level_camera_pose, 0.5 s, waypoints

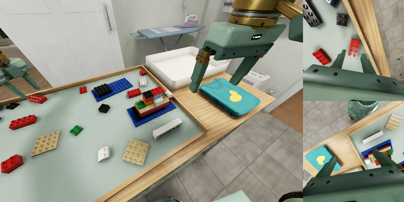R 161 152 208, 0 100 0, -97 0 -25, 110. L -519 282 328, 2 100 0, 20 0 98, 47. Base. Head -14 46. Camera 352, 0 72 69, 100 0 0
R540538302500600500403500475110 L370570332502600500520500598047 B500500500 E500500

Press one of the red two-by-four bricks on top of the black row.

L369573332501600500522500598047
